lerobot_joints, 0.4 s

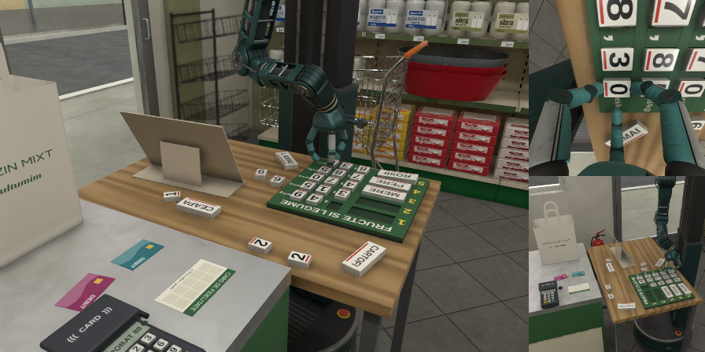R joints -79 -28 122 40 -88 97, 39 153 30, 0 1 -100, 95 -32 0, 46, tips 0 -31 153, 26 15 153, -29 16 153. Torso joints 811. Base. Camera 1018 752 500, -69 -59 -42, -65 76 0
{"j1.pos": -78.6, "j2.pos": -28.5, "j3.pos": 122.1, "j4.pos": 39.8, "j5.pos": -88.0, "j6.pos": 97.4, "grip.pos": 31, "thumb_x.pos": 0.0, "thumb_y.pos": -30.6, "thumb_z.pos": 152.6, "index_x.pos": 26.4, "index_y.pos": 15.2, "index_z.pos": 153.0, "middle_x.pos": -28.6, "middle_y.pos": 16.5, "middle_z.pos": 152.6, "t1.pos": 811.3, "forward.pos": 0.0, "left.pos": 0.0, "turn_left.pos": 0.0}

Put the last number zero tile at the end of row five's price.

{"j1.pos": -78.5, "j2.pos": -28.4, "j3.pos": 121.9, "j4.pos": 39.8, "j5.pos": -87.9, "j6.pos": 97.2, "grip.pos": 32, "thumb_x.pos": 0.0, "thumb_y.pos": -32.0, "thumb_z.pos": 152.3, "index_x.pos": 27.3, "index_y.pos": 15.7, "index_z.pos": 153.0, "middle_x.pos": -28.4, "middle_y.pos": 16.7, "middle_z.pos": 152.8, "t1.pos": 811.2, "forward.pos": 0.0, "left.pos": 0.0, "turn_left.pos": 0.0}
